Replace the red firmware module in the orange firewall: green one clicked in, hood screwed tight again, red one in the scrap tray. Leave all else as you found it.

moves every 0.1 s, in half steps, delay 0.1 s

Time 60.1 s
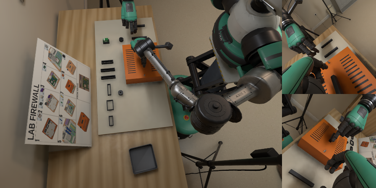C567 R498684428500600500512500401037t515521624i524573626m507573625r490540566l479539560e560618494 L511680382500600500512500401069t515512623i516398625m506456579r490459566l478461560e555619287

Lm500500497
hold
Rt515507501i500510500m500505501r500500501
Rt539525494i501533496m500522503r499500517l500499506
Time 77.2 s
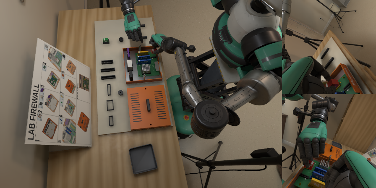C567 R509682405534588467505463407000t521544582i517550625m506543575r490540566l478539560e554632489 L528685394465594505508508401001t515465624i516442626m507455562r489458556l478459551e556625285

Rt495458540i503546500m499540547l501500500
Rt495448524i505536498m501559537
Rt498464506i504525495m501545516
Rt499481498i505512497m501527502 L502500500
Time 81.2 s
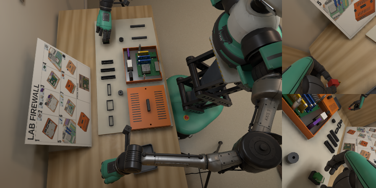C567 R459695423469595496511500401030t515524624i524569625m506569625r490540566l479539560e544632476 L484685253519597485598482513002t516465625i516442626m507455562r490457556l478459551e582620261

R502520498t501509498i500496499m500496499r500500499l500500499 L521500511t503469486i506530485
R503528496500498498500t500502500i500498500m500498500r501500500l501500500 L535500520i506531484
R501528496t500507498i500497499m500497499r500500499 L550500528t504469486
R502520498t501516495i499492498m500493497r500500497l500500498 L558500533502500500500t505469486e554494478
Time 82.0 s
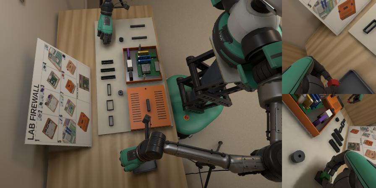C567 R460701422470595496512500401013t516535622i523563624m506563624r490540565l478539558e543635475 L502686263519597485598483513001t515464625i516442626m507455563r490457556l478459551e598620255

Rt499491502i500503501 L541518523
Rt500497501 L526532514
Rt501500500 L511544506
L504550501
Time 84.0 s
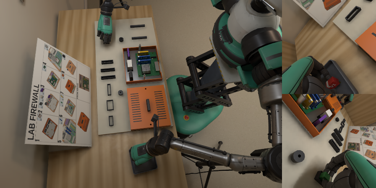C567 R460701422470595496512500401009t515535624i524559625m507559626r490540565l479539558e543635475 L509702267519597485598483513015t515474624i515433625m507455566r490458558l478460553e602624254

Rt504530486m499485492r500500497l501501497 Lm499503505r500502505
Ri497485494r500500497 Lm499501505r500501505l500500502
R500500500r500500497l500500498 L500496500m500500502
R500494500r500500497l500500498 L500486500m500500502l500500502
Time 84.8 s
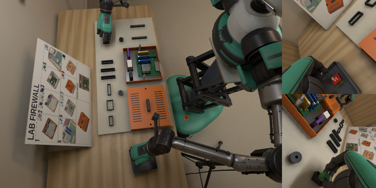C567 R460698422470595496512500401008t515536624i524559625m507559625r490540558l478540553e543633475 L509694267519597485598483513020t515478625i515428626m506457574r490460566l479461559e604623254

R502470500r500501499l500501499 L500462502
R500482502 L500482500
hold
Rr499502499
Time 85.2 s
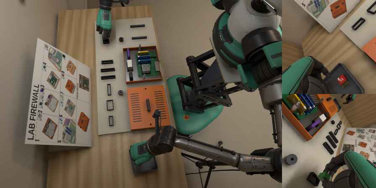C567 R460693422470595496512500401008t515536624i524559625m507559625r490541557l478541551e544630476 L509688267519597485598483513020t515478625i515428626m506457574r490460566l479461559e605621253

hold
R502498498 L501498504500502500500t501502500i500498500
R511486496498500500500 L503498517504512499500t501508500i500493500
R521472493494498497500 L507496535508524499500t500513500i500488500
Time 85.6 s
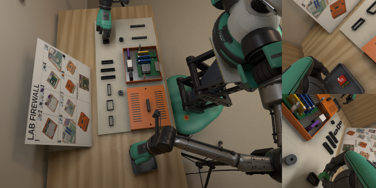C567 R460692422470595496512500401008t515536624i524559625m507559625r490543556l478542551e544630476 L509688267519597485598483511022t515479625i515427626m506457574r490460566l479461559e605621253

R536456487489496492500 L511492562512544498500t500517500i500484500
R551448482487496492500 L513488585517560497500
R567454474489496492500 L516488596521568497500
R578466470493498495500 L515490597520572499500
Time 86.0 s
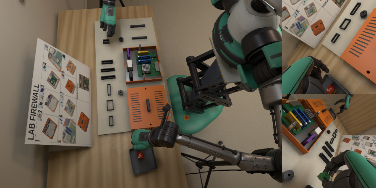C567 R469683418474596488514492401008t515536624i524559625m507559625r490543556l478542551e547628481 L511686282516598488595481475047t515496625i515411626m506457574r490460566l479461559e606622253

R586482465494498497500e540486543 L516494596520572501500
R593494462e541486539 L514500591518572503500e473496504
R598498458 L513506587516572504500e467496507
R598498458 L513508583515574506500e460498510
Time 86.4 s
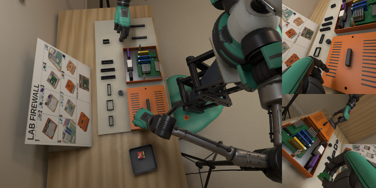C567 R488680411476596485515489402008t515536624i524559625m507559625r490543556l478542551e556625491 L515686302510599493569488428049t515497625i515410626m506457574r490460566l479461559e602622254

R598500458500500498500 L516514581513574508500
R598498458 L514514579513570510500
R595502460 L511512562509554507500
R591504463 L506508541505538505500
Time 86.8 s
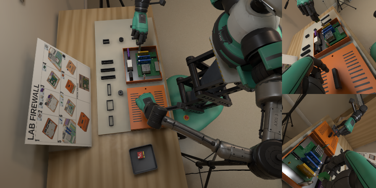C567 R508680402476596486515489402008t515536624i524559625m507559625r490543556l478542551e563624496 L517689319502600498524498403049t515497625i515410626m506457574r490460566l479461559e593622257

R578512468 L505504521504520503500
R561520473e507500505
R541530482
R528536488
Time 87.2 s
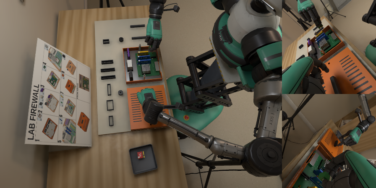C567 R523683395476596486515489402008t515536624i524559625m507559625r490543556l478542551e566625498 L518689323500600500512500401049t515497625i515410626m506457574r490460566l479461559e589623258

R519538493
R513532494
R507518497
hold
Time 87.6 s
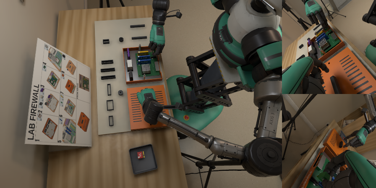C567 R527691394477596486515489402008t515536624i524559625m507559625r490543556l478542551e566627498 L518689323500600500512500401049t515497625i515410626m506457574r490460566l479461559e589623258

hold
hold
R502506502498500510500
R504512503497498518500
R508516503497498522500
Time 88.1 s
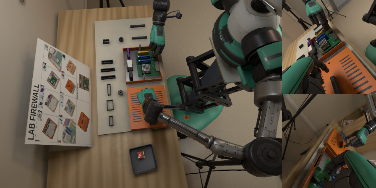C567 R527691394474596486515489402008t515536624i524559625m507559625r490543556l478542551e566627498 L518689323500600500512500401049t515497625i515410626m506457574r490460566l479461559e589623258

R508514501499500522500
R504508501500500514500
hold
hold
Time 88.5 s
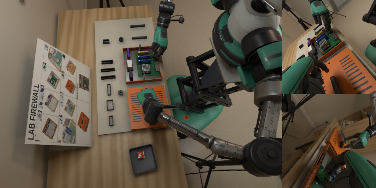C567 R528694394461591484517490402008t515536624i524559625m507559625r490543556l478542551e569628500 L518689323500600500512500401049t515497625i515410626m506457574r490460566l479461559e589623258

R500502500500502502500
R500506500
R502508500t504529487i497484494
R502506500
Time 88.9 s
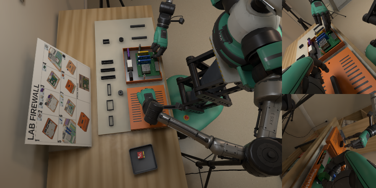C567 R528695394460590485516490402008t515536624i524559625m507559625r490543556l478542551e569629500 L518689323500600500512500401049t515497625i515410626m506457574r490460566l479461559e589623258

R502504500
R504502501
R506502501
R504500501500500498500
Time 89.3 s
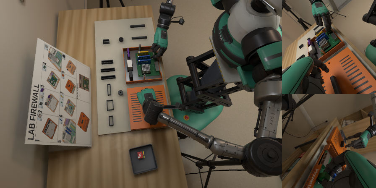C567 R528696394460590484516490402008t515536624i523559625m507559625r490543556l478542551e570629500 L518689323500600500512500401049t515497625i515410626m506457574r490460566l479461559e589623258

R500502500501500492500
R496504499500500486500e483490491
R494504501501500482500
R492502501503500482500
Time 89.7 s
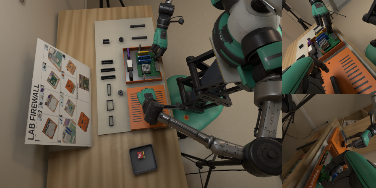C567 R528696394465592485516490402008t515536624i523559625m507559625r490543556l478542551e568628499 L518689323500600500512500401049t515497625i515410626m506457574r490460566l479461559e589623258

R494500499502500484500
R494500499502500488500
hold
hold
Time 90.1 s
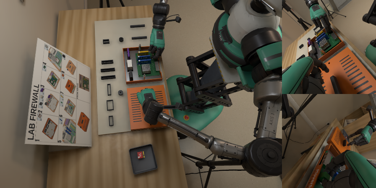C567 R527697394476596486515489402008t515536624i523559625m507559625r490543556l478542551e565628497 L518689323500600500512500401049t515497625i515410626m506457574r490460566l479461559e589623258

hold
R500506500
R500510500
R500514502
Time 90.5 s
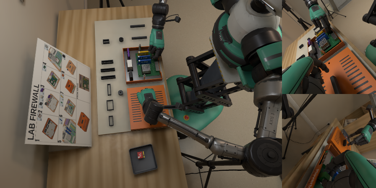C567 R527697394476596486515489402008t515536624i523559625m507559625r490543556l478542551e564628497 L518689323500600500512500401049t515497625i515410626m506457574r490460566l479461559e589623258

R500520502
R500524502
R500526502
R500526502
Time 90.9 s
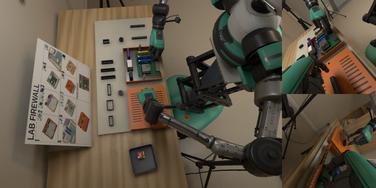C567 R527698394476596485515489402008t515536624i523559625m507559625r490543556l478542551e564628497 L518689323500600500512500401049t515497625i515410626m506457574r490460566l479461559e589623258

hold
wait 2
R498520502
R498514502
R498506502
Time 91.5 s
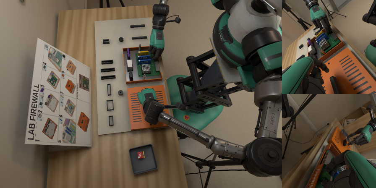C567 R527698394476596485515489402008t515536624i523559625m507559624r490543556l478542551e564628497 L518689323500600500512500401049t515497625i515410626m506457574r490460566l479461559e589623258

R500500502
R500496502
R500492500
R500492500
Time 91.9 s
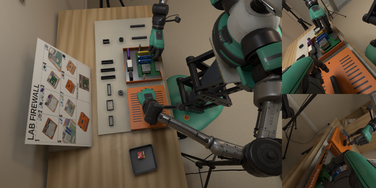C567 R527697394477596486515489402008t515536624i523559626m507559625r490543556l478542551e564628497 L518689323500600500512500401049t515497625i515410626m506457574r490460566l479461559e589623258

hold
hold
hold
L500516500500502500500
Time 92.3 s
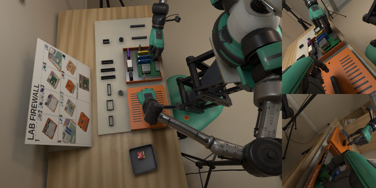C567 R527696394477596486515489402008t515536624i523559626m507559625r490543556l478542551e564628497 L518689323500600500512500401049t515497625i515410626m506457574r490460566l479461559e589623258

R502502502 L500530500498504500500
R500504502 L502532500
R500504500 L502524502
L502512500
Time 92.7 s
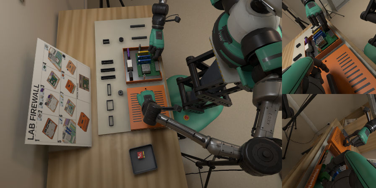C567 R527697394477596486515489402008t515536624i523559626m507559625r490543556l478542551e564628497 L518695323500600500510500401049t515497625i515410626m506457574r490460566l479461559e587625259

Rt503529487i498485494 L500504500
hold
Rt502523491i498488496m499489495 Lt500498500i500501500
Rt500508498i499496499m499496499 Lt500496500i500503500
Rt500499500i499501500m500501500
Rt500499500i499501500m500501500 Lt500496500i500503500
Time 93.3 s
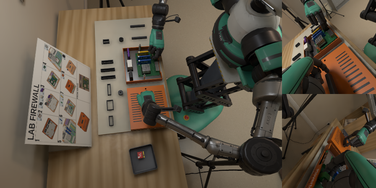C567 R527697394476596486515489402010t515535624i524560626m507560625r490543556l478542551e564628497 L518696323500600500510500401045t515495625i515412626m506457574r490460566l479461559e587625259

Rt500499500i500502500m500502500 Lt500496500i500503500
Rt500498500i500502500m500502500 Li500503500
Rt500494499i500505499m500505499r500499501l500499501 Lt500497500i500504500
Rt500492500i500506500m500507500r500499502l500499504 Lt500497500i500504500
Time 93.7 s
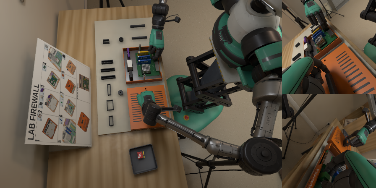C567 R527697394476596486515489402015t515533624i523562626m507562625r490543556l478542551e564628497 L518696323500600500510500401040t515491625i515415626m506457574r490460566l479461559e587625259

Rt500494500i500505500m500505500r500498506l500499503 Lt500497500i500504500
Rr500499504l501498504 Lt500497500
Rl501498503 Lt501484498i501516498m500500498r500500498l500500498
Rr501498503l501499503 Lt502473495i503527495m500500497r500500497
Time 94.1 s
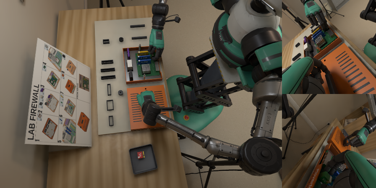C567 R527697394476596486515489402027t515526624i523568626m507568625r490541561l478539556e564628497 L518696323500600500510500401037t515489625i515417626m506457574r490460566l479461559e587625259

R502498500r501498503 L500498500t502469494i503531493m500500497l501500497
R502486502r500499503l501500502 L500488500t502467493i503533492m500500497r500500497
R498470502 L502474500m500500497r500500497l501499498
R493454505l500500501 L500452502m500500497r500500497l500500498e507480497
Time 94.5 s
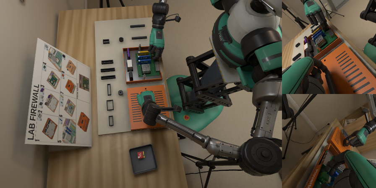C567 R527695394476596486515489402027t515526624i523568626m507568625r490539564l479539559e565628497 L518695323500600500510500401035t515488624i515419625m506457570r490460562l479461556e587625259

R486446512r500501501 L500434502m500500497r500500497l500500498e504476499
R473444520502500498500r500501501 L500424502e511478496
R459450528503500494500t500497500i500503500m500503500 L500426502502500500500m500500497r500499497l500499498e509482497
R441468539505498491500t500494500i500506500m500506500 L500440500e502484500
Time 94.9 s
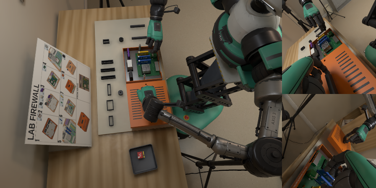C567 R523684397477596487515490402027t515526624i523568626m507568625r490540566l478539559e567625499 L518681323500600500510500401035t515487625i515419625m506457566r490460559l479461554e589621258

R426486547508496487500t500494500 L500454500
R417500554510496485500 L500474500m500499498r500499499l500499499
R412504557510496485500e462494474
R412508557512494486500
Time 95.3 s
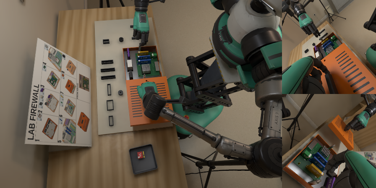C567 R507682408487599492516494402039t515520624i523574626m507574625r490540566l478539559e563624496 L518673323500600500510500401035t515488625i515419625m506456564r490459557l478459552e590619258

R414510556512494486500 Lm500499499r499499499l500499499
R423518551510496487500
R432526544508498489500
R448540536505500493500
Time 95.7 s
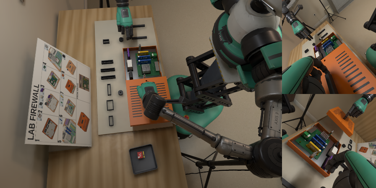C567 R490685419498600498520498402040t515519624i523574626m507574625r490540566l478539559e553624488 L518674323500600500510500401035t515487625i515419625m506455562r490458556l478458551e590619258

R459548528
R473546520502500500500e483512479
R482536513
R491518507
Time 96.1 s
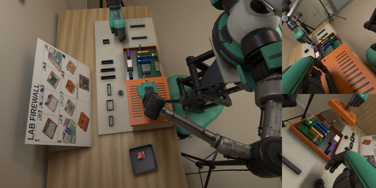C567 R482694425500600499520499402040t515519624i523574626m507574625r490540566l478539559e547628481 L518674323500600500510500401035t515487625i515419625m506455562r490458556l478458551e590619258

hold
R502500500
hold
L501496504
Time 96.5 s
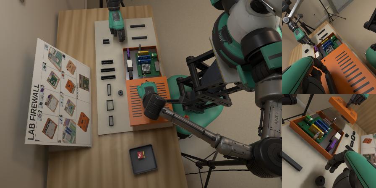C567 R481696425500600500520500402040t515519624i523574626m507574625r490540566l478539559e547629481 L518674323500600500510500401035t515488625i515419625m506455562r490458556l478458551e590619258

L499496520
L496496542
L493498572498500500500
L491498598
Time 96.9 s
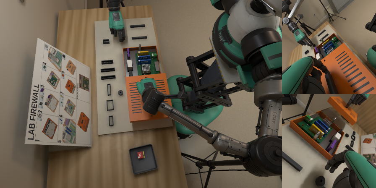C567 R482696425500600500520500402040t515519624i523574626m507574625r490540566l478539559e547629481 L517673329500600500510500401036t515488625i515419625m506455562r490458556l478458551e587618259

L489496612e433482542
L488496616e429476552
L488496616500500502500
L490496614498500502500
